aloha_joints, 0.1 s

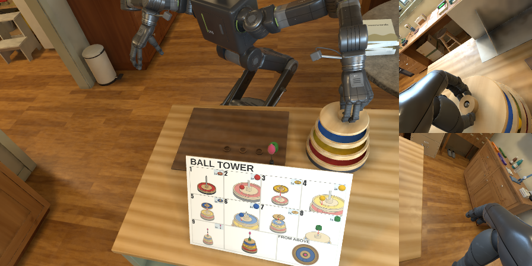R joints 123 12 -81 92 77 -97 79, 501 38 262, 0 0 -100, 100 0 0, 96, tips 15 -12 123, 21 106 124, 4 106 125, -13 107 122, -28 104 102. L joints 62 123 -54 83 100 -60 17, 260 751 191, -2 -3 -100, -68 -73 3, 26, tips 14 -27 124, 23 -68 125, 5 -67 125, -10 -43 56, -22 -42 51. Torso joints 180. Base. Camera 933 1018 885, -34 -60 -73, -74 65 -19
[1.074, 2.139, -0.946, 1.448, 1.738, -1.051, 0.292, 0.27, 0.014, -0.027, 0.124, 0.023, -0.068, 0.125, 0.005, -0.067, 0.125, -0.010, -0.043, 0.056, -0.022, -0.042, 0.051, 2.151, 0.207, -1.406, 1.612, 1.348, -1.693, 1.373, 1.00, 0.015, -0.012, 0.123, 0.021, 0.106, 0.124, 0.004, 0.106, 0.125, -0.013, 0.107, 0.122, -0.028, 0.104, 0.102, 0.180, 0.000, 0.000, 0.000]

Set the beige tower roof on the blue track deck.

[1.083, 2.138, -0.973, 1.458, 1.733, -1.031, 0.297, 0.12, 0.015, -0.033, 0.122, 0.023, -0.065, 0.124, 0.006, -0.063, 0.124, -0.011, -0.043, 0.056, -0.021, -0.041, 0.051, 2.151, 0.208, -1.406, 1.612, 1.348, -1.693, 1.373, 1.00, 0.015, -0.012, 0.123, 0.021, 0.106, 0.124, 0.004, 0.106, 0.125, -0.013, 0.107, 0.122, -0.028, 0.104, 0.102, 0.180, 0.000, 0.000, 0.000]
